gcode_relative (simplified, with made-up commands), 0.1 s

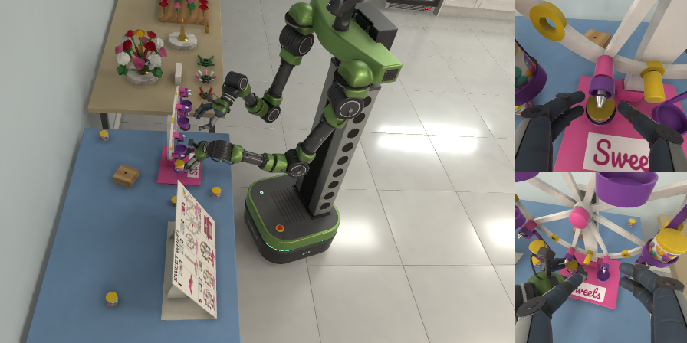R 572 -72 232, 74 -13 -66, -7 -99 12, 51, tips 0 -35 146, 12 33 146, -12 34 147. L 674 7 79, 73 -20 -66, -31 -95 -5, 46, tips 0 32 145, 12 -31 146, -12 -31 147. Base. Camera 1037 1303 1495, -34 -59 -73, -92 38 13

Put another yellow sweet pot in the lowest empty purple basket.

T1 G91 G1 X0.0 Y0.0 Z0.0 A0.0 B0.0 C0.0 S51.7
T2 G91 G1 X-0.6 Y-0.1 Z0.1 A0.0 B0.0 C0.0 S50.3
